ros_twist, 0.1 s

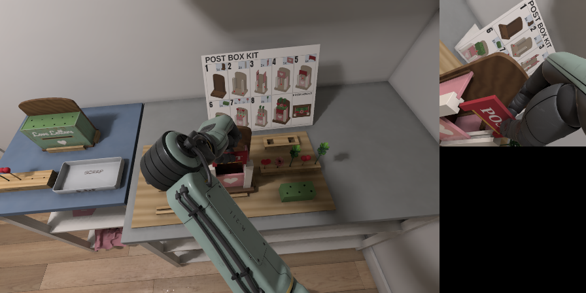R 580 52 1032, -5 -46 -89, 95 -30 10, 0, tips 20 46 148, 22 66 150, 8 54 76, -13 52 67. Base. Camera 283 143 1506, 56 -12 -82, -28 -96 -5

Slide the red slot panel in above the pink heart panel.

twist: {linear: {x: 0.007, y: -0.007, z: -0.006}, angular: {x: 0.00, y: 0.00, z: 0.00}}
gripper: {position: 0.000}
thumb: {thumb_x: 0.000, thumb_y: 0.000, thumb_z: 0.000}
index: {index_x: 0.000, index_y: 0.000, index_z: 0.000}
middle: {middle_x: 0.000, middle_y: 0.000, middle_z: 0.000}
ring: {ring_x: 0.000, ring_y: 0.000, ring_z: 0.000}
cmd_vel: {linear: {x: 0.000, y: 0.000}, angular: {z: 0.00}}
